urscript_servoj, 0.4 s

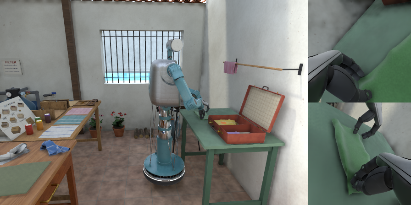R joints 24 30 -65 102 15 -50 27, 370 -60 20, 0 0 -100, 77 64 0, 0, tips 16 48 123, 25 51 125, 6 47 124. L joints 34 29 -64 90 9 -57 56, 470 130 26, 0 0 -100, -99 14 0, 35, tips 15 -22 124, 21 -71 125, 4 -72 126. Torso joints 400. Base. Camera -273 -1755 682, 9 96 -27, 100 -9 0
servoj([0.4259, 0.5286, -1.1292, 1.7726, 0.2674, -0.8664, 0.4774]) # right
rq_move(255) # right
set_thumb([0.016, 0.048, 0.123]) # right
set_index([0.025, 0.051, 0.125]) # right
set_middle([0.006, 0.047, 0.124]) # right
servoj([0.5860, 0.5098, -1.1197, 1.5789, 0.1654, -0.9982, 0.9818]) # left
rq_move(163) # left
set_thumb([0.015, -0.022, 0.124]) # left
set_index([0.021, -0.071, 0.125]) # left
set_middle([0.004, -0.072, 0.126]) # left
set_torso([0.400])
set_base([0.000, 0.000, 0.0000])

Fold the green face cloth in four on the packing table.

servoj([0.4254, 0.5270, -1.1299, 1.7686, 0.2661, -0.8647, 0.4771]) # right
set_thumb([0.018, 0.070, 0.111]) # right
set_index([0.019, 0.036, 0.118]) # right
set_middle([0.005, 0.040, 0.120]) # right
servoj([0.5965, 0.5222, -1.1229, 1.5897, 0.1860, -0.9859, 0.9564]) # left
rq_move(164) # left
set_middle([0.004, -0.071, 0.126]) # left
